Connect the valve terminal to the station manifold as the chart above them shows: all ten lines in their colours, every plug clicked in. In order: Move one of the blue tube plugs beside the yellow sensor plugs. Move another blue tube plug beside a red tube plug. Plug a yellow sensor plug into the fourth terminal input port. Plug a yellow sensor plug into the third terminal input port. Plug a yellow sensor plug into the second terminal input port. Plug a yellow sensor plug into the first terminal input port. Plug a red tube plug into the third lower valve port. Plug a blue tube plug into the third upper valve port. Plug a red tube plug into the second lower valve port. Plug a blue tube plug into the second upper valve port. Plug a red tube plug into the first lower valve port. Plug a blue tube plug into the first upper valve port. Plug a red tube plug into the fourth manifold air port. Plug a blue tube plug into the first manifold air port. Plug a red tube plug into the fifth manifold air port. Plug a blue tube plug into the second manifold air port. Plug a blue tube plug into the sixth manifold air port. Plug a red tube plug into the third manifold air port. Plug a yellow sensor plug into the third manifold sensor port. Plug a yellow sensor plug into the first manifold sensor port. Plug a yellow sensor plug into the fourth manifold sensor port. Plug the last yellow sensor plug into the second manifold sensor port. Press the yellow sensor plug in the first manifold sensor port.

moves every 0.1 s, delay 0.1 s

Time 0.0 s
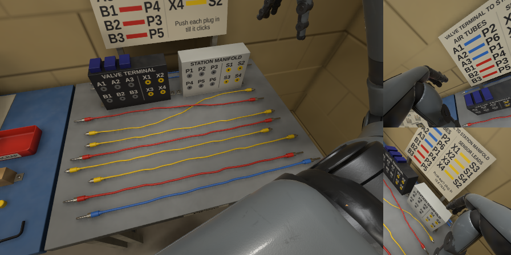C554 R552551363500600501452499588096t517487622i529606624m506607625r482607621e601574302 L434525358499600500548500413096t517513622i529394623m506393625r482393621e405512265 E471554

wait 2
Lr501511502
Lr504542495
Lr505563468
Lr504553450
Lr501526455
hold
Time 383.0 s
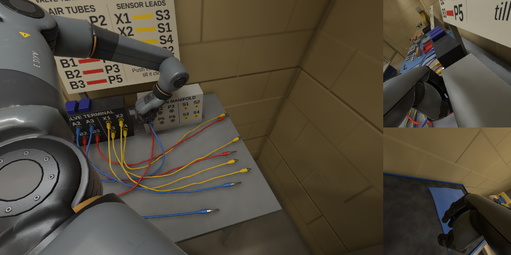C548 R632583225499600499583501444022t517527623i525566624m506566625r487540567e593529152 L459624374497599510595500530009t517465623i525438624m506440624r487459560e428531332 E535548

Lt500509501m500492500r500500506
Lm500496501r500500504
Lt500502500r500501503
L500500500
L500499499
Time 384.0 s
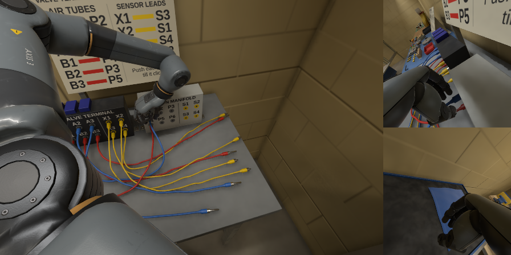C548 R632583225499600499583501444022t517527623i525566624m506566625r487540567e593529152 L462619370498599510596500526023t517473623i525433625m506434625r487460566e426528331 E535548

L532489487500513500500
L541493492500517500500
L545498498499518500500
L547500503499518500500
L547502507500519500500
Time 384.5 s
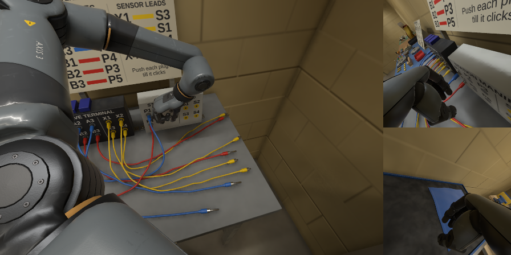C548 R632583225499600499583501444022t517527623i525566624m506566625r487540567e593529152 L483616367500600510600500497023t517473623i525433625m506434625r487460566e438526336 E535548

L547504510500519500500
L546505511500519500500
L545506513500519499500
L544509515500518499500
L543511517500518500500e535507504
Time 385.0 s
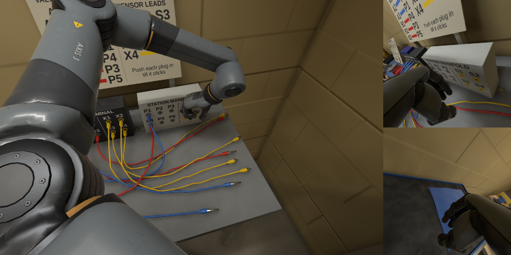C548 R632583225499600500583501444022t517527623i525566624m506566625r487540567e593530152 L508619373503600508593500463023t517473623i525433625m506434625r487460566e456529340 E535548

L542512519500519499500e533507502
L540514521500519499500
L537518522500519499500
L534522524500519499500
L527526526501518499500
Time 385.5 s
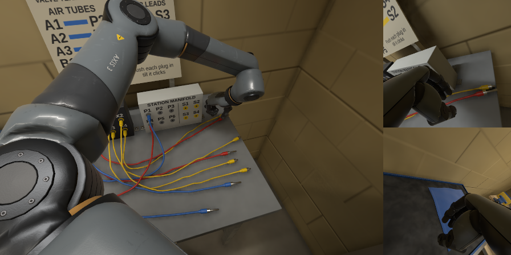C548 R632583225499600500583501444022t517527623i525566624m506566625r487540567e593529152 L529628384506600505574499433023t517473623i525433625m506434625r487460566e473536340 E535548

L519529526501517499500
L511526522501514499500
L505519516501510499500
L501511510501506499500
L499505505
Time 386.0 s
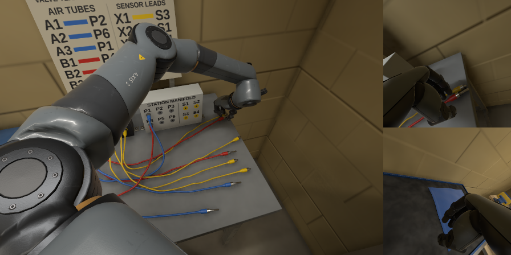C548 R632583225499600500583501444022t517527623i525566624m506566625r487540567e593529152 L536640394507600504557500418023t517473623i525433625m506434625r487460566e478545340 E535548

L499501501500501500500
hold
hold
L499502503
L499506505500499500500
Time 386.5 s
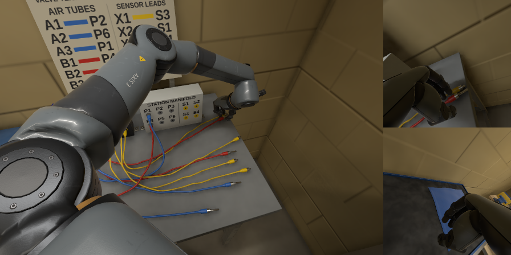C548 R632583225499600500583501444022t517527623i525566624m506566625r487540567e593529152 L535640395507600504556500417023t517473623i525433625m506434625r487460566e478545340 E535548

L499509505
L499510505500499500500
L499509504
L500508501
L501507499
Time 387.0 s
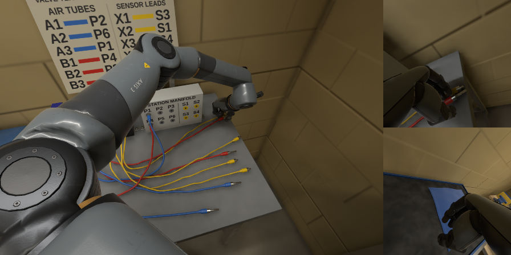C548 R632583225499600500583501444022t517527623i525566624m506566625r487540567e593529152 L535645397507600504557500418022t517473623i525434625m506434625r487460566e480549340 E535548

L501506497
L502507495
L503509494
L503506496
L503504495500500499500
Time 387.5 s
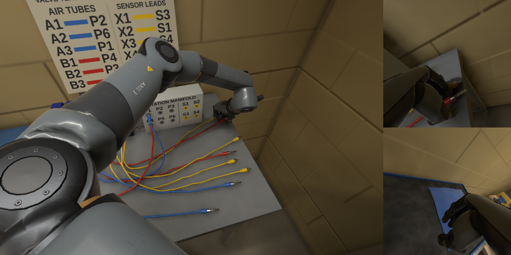C548 R632583225499600500583501444022t517527623i525566624m506566625r487540567e593529152 L536647396507600505558500418023t517473623i525434625m506433624r487460566e481551339 E535548

L503504495m500501500
hold
hold
hold
hold
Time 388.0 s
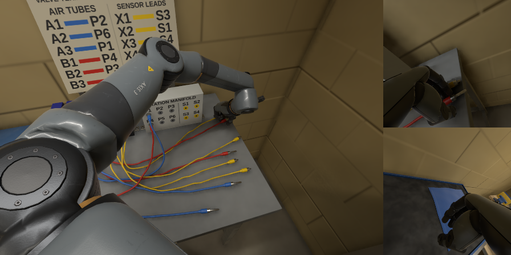C548 R632583225499600500583501444022t517527623i525566624m506566625r487540567e593530152 L536647395507600505558500418023t517473623i525434625m506433624r487460566e481551339 E535548

L501504500t500496500i500505500m500504501
L500505500
Lt500496500m500504501
Lt500496500i500505500m500504500
L502505498i500505500m500504500
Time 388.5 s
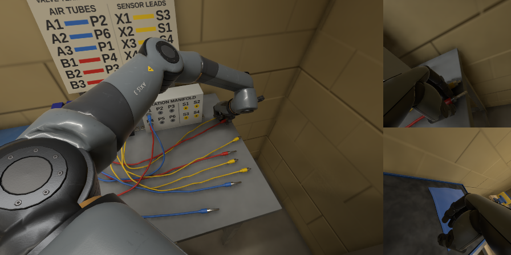C548 R632583225499600500583501444022t517527623i525566624m506566625r487540567e593530152 L536647395507600505558500418014t517468623i525439625m506437624r487460566e481551339 E535548

Lt500496500i500505500m500504500
Lt500501500i500500499m500501501
Lt501493498i500504499m500501500r500500499
Lt502484495i499508497m500505498r500500497
Lt502478492i499511496m500508497
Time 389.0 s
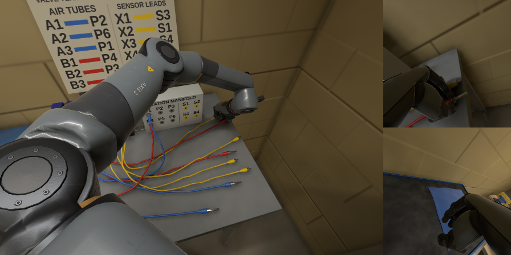C548 R632583225499600500583501444022t517527623i525566624m506566625r487540567e593530152 L536647395507600505558500418010t517466623i525441625m506439623r487460565e481551339 E535548

Li499511496m500508497r500500497
Li499512496m500509497r500500497
Lr500500497
Lt503481493r500500497
L501500499r500500497
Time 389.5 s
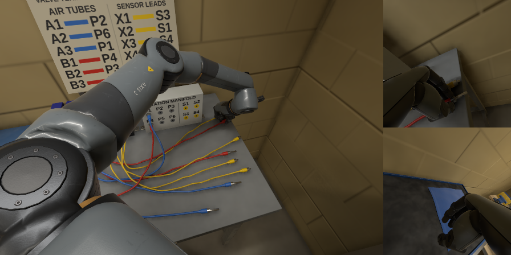C548 R632583225499600500583501444022t517527623i525566624m506566625r487540567e593530152 L536647395507600505558500418008t517465623i525441625m506440623r487460561e481551339 E535548

L501496499
L500489500
L499482501r500499498
L499483500
L500488500
